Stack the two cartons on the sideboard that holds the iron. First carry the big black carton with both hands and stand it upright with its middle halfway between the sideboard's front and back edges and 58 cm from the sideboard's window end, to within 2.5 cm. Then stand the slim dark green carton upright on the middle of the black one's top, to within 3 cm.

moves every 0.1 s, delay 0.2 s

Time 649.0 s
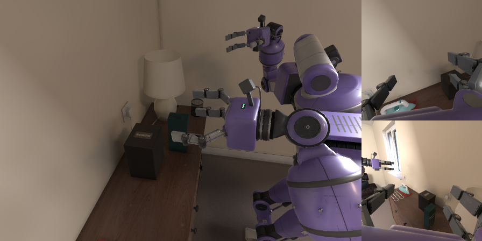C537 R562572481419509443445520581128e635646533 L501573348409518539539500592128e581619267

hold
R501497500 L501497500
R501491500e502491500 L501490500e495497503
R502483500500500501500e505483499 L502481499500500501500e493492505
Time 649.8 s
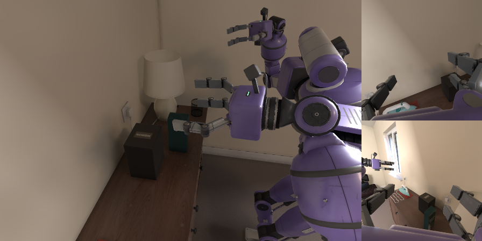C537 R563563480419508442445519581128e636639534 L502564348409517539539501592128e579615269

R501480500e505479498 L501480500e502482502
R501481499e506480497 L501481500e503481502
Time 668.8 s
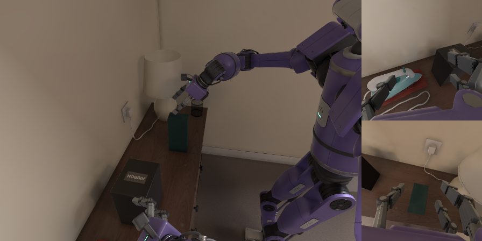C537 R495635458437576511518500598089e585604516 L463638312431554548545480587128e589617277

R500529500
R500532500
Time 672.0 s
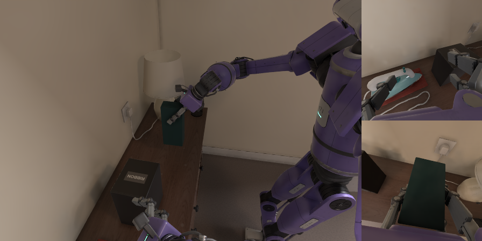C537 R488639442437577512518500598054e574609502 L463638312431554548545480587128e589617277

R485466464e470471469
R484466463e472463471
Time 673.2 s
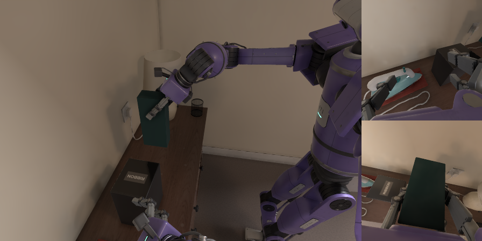C537 R474607407437576512519500598054e550582472 L464638312431554548545480587128e589617277

hold
R497500492
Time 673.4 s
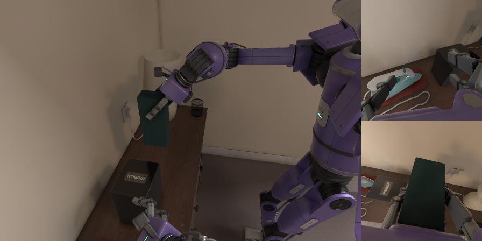C537 R474607407437576512520500598054e550582472 L463638312431554548545480587128e589617277

R494500484
R490499473
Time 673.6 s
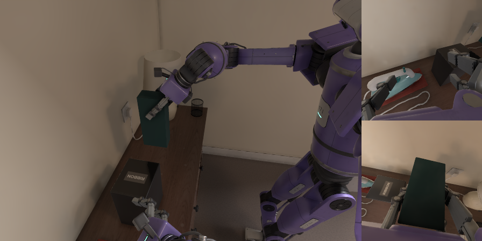C537 R474607407437576513520500598054e550582472 L463638312431554548545480587128e589617277

R486498466
R484499462
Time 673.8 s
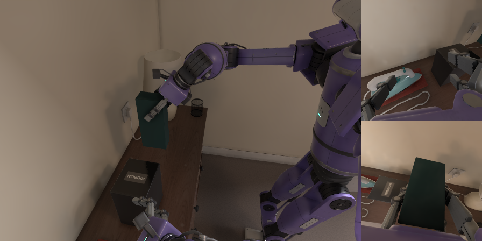C537 R473607404437577513520500598054e549582468 L464638312431554548545480587128e589617277

R483499460
R483499459
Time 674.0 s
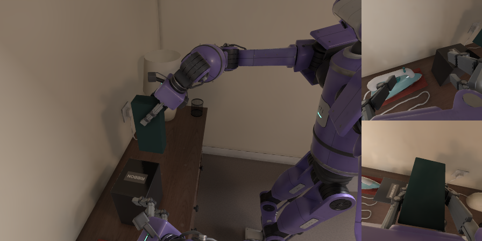C537 R470607397437577513520500598054e547580461 L463638312431554548545480587128e589617277

R484499460500500501500
R486499464
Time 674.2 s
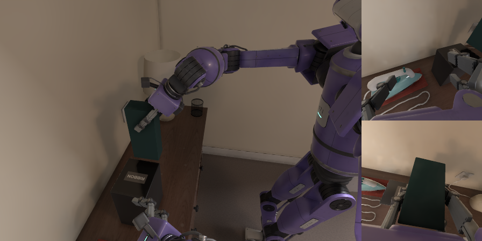C537 R466607388437577513520500598054e546578451 L463638312431554548545480587128e589617277

R488500470
R492503479
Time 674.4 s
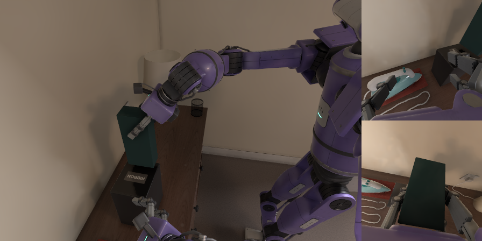C537 R462607379437577513520500598054e546576440 L463638312431554548545480587128e589617277

R495506487
R497508494
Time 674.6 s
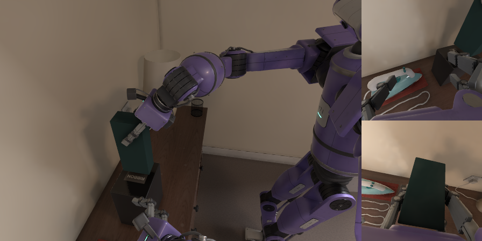C537 R459607372437577514521499598054e547574431 L463638312431554548545480587128e589617277

R499510498
R500511499
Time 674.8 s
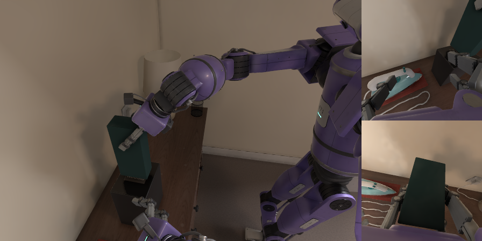C537 R458608369437576513520500598054e548574427 L464638312431554548545480587128e589617277

R500510499
R500506500
